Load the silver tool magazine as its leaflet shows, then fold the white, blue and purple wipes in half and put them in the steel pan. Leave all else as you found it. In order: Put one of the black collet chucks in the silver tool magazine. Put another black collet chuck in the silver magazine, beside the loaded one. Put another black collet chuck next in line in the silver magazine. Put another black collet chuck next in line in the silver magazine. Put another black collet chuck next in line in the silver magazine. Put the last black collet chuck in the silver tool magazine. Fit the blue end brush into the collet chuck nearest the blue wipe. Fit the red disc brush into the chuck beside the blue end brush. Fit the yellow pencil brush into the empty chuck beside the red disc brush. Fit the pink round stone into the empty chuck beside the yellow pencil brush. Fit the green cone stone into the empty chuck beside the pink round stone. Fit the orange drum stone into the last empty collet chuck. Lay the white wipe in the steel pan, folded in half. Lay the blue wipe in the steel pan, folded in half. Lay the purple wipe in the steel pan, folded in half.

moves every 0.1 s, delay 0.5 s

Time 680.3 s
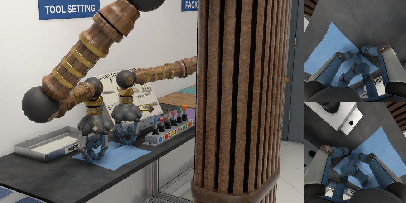C514 R473652690501600499442500418000t500460679i507500676m500474613r492500676e567566731 L443652648501600500442500418000t500540679i508500676m500526613r493501676e420573547

R501493499 L501493499
R501493499 L501494498
R500494499 L501495498
R500496499 L500496499
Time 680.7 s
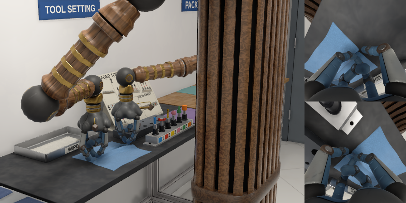C514 R473650690501600499442500418000t500460679i507500676m500474613r492500676e567565731 L443650648501600500442500418000t500540679i508500676m500526613r493501676e420572547

R501497499 L500497499
hold
hold
R500499498 L501499499
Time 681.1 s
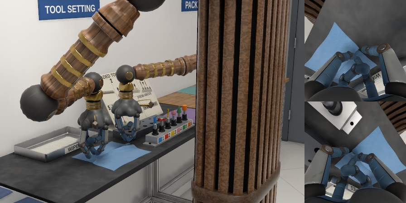C514 R473647690501600499442500418000t500460679i507500676m500474613r492500676e567564732 L443647648501600500442500418000t500540679i508500676m500526613r493501676e419572547

hold
hold
hold
Li507500501r493499501
hold
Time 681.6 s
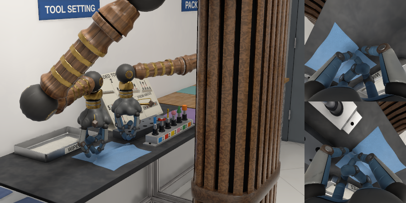C514 R473646690501600499442500418000t500460679i507500676m500474613r492500676e567564732 L443646648501600500442500418000t500540679i508500676m500526613r493501676e419572547

hold
Li507500500r493500500
Li507500500r493500500
Li507500500r493500500
Li508500501r491500502
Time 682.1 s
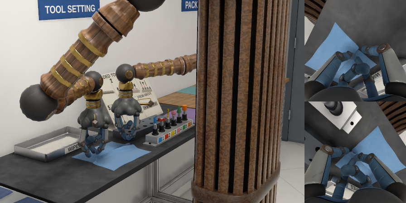C514 R473646690501600499442500418000t500460679i507500676m500474613r492500676e567564732 L443646648501600500442500418000t500540679i510500676m500526613r490500676e419572547

Li509500502r490500503
Li509500502r491500502
hold
hold
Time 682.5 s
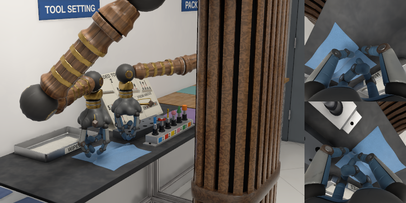C514 R473646690501600499442500418000t500460679i507500676m500474613r492500676e567564732 L443646648501600500442500418000t500540679i519500677m500526613r481500676e419572547

hold
Ri506500501r494500501
hold
hold
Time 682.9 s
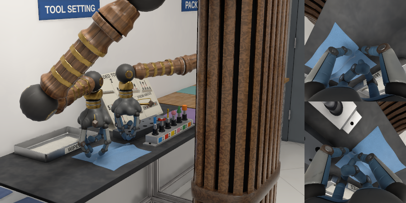C514 R473646690501600499442500418000t500460679i507500676m500474613r492500676e567564732 L443646648501600500442500418000t500540679i528499679m500526613r472500678e419572547

Ri506500501r494500501
Ri506500501r494500501
Ri506500500r494500500
Ri506500500r494500500
Ri506500500r494500500
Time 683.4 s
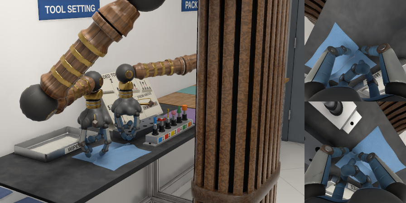C514 R473646690501600499442500418000t500460679i510500676m500474613r489500677e567564732 L443646648501600500442500418000t500540679i530499679m500526613r470500679e419572547

Ri506500501r494500501
Ri507500501r492500501
Ri508500501r493500501
hold
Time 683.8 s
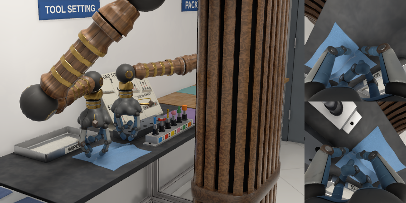C514 R473646690501600499442500418000t500460679i517500677m500474613r482500678e567564732 L443646648501600500442500418000t500540679i530499679m500526613r470500679e419572547

R501500499
R501502499 L500502499
R501504498 L500504500
R501507498 L500507500
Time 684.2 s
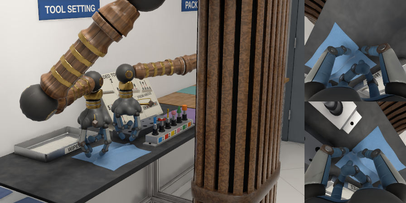C514 R473646690501600499442500418000t500460679i524500678m500474613r475500678e567564732 L443646648501600500442500418000t500540679i530499679m500526613r470500679e419572547

R501509498 L500508500
R501509498 L500509500
R501508498 L500509500501500501500
R501507498 L500507499
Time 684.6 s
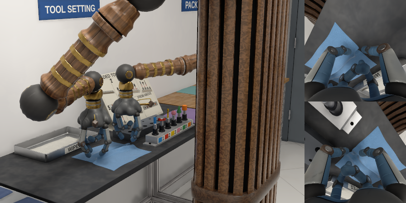C514 R473647690501600499442500418000t500460679i530500678m500474613r470500679e567564732 L443647648501600500442500418000t500540679i530499679m500526613r470500679e419572547

R501506498500500501500 L500505499
hold
R501500499
hold
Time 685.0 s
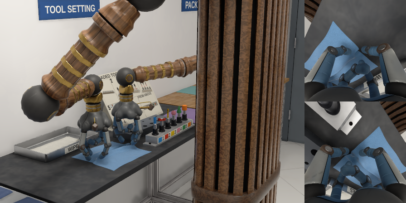C514 R473651690501600499442500418000t500460679i530500678m500474613r470500679e567565731 L443650649501600500442500418000t500540679i530499679m500526613r470500679e420573548

hold
hold
R500500499501500500500 L500500499
L500501499500500501500
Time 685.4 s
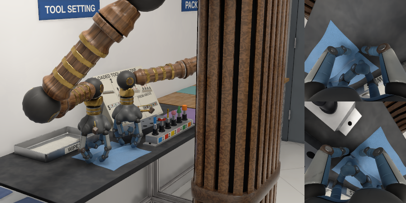C514 R473653689500600499442500418000t500460679i530500678m500474613r470500679e568566730 L443653649500600500442500418000t500540679i530499679m500526613r470500679e420573547

R501501498 L501501499499500501500
R501501499501500499500 L501501499499500501500
R500501499 L501501499499500501500
R500501499 L501502499499500501500
R501501499501500500500
L500500499500500501500
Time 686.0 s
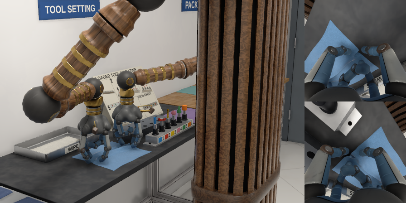C514 R473653689500600500442500418000t500460679i530500678m500474613r470500679e567566730 L443653649500600500442500418000t500540679i530499679m500526613r470500679e420573547

hold
R500499498
hold
hold
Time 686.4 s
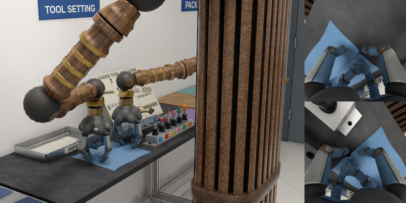C514 R473654689501600501442501418000t500460679i530500678m500474613r470500679e567566730 L443654649498600499442498418000t500540679i530499679m500526613r470500679e421573549

Ri506500499r494500499
hold
Ri507500500r494500500
Ri509500501r492500501
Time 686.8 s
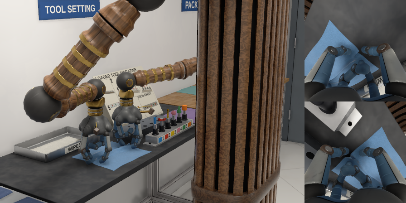C514 R473654689501600501442502418000t500460679i530500678m500474613r470500679e566566730 L443654649497600498442497418000t500540679i530499679m500526613r470500679e421573549

Rr493500501
hold
hold
hold
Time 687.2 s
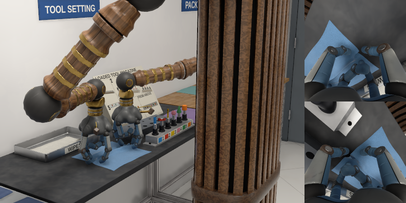C514 R473654689501600501442502418000t500460679i535500677m500474613r466500678e566566730 L443654649497600498442497418000t500540679i530499679m500526613r470500679e421573549

hold
hold
R501500499
R501501499
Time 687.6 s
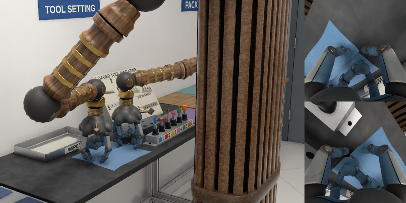C514 R473654689501600501442502418000t500460679i542500679m500474613r458500679e566566730 L443654649497600498442497418000t500540679i530499679m500526613r470500679e421573549

hold
R500501499
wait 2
Ri508500500r492500500
hold
Ri509500501r491500501
Ri509500501r490500501
Rr491500501
hold
